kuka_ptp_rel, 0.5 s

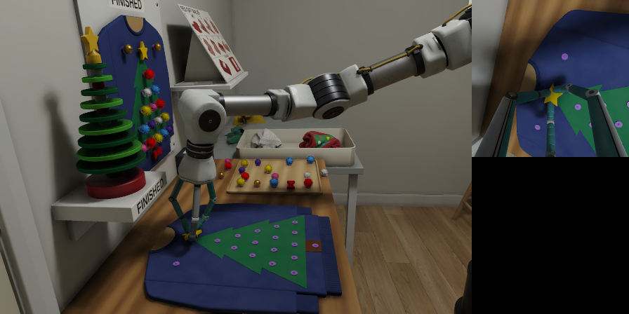R joints 66 3 -54 49 -140 88 46, 715 31 854, 21 -4 -98, -96 18 -22, 15, tips 0 -5 198, 14 5 197, -19 12 199. Torso joints 387. Base. Camera 466 717 1281, 17 -93 -32, -98 -16 -6

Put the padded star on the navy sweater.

PTP_REL {A1 1.20, A2 0.57, A3 -0.01, A4 1.95, A5 1.25, A6 1.89, A7 -1.44}
GRIP(0.5)
SET_thumb({thumb_x 0.0, thumb_y -3.8, thumb_z 1.4})
SET_index({index_x 6.8, index_y 3.4, index_z 3.0})
SET_middle({middle_x -5.8, middle_y 3.9, middle_z 2.9})
